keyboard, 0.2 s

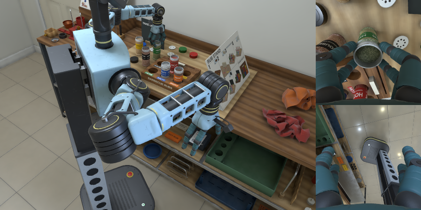R 160 652 556, 0 100 0, -73 0 -69, 112, tips 19 -66 131, 19 66 131, -19 66 131, -19 -66 131. L 12 834 1529, 0 100 0, 80 0 60, 38, tips 18 26 131, 19 -28 131, -19 -27 131, -19 26 131. Base. Camera 966, 1 67 74, 100 -2 0

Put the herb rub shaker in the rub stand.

L> r1 x17 thumb 0 -1 -1 index 0 5 -2 middle 0 4 -2 ring 0 -3 -2
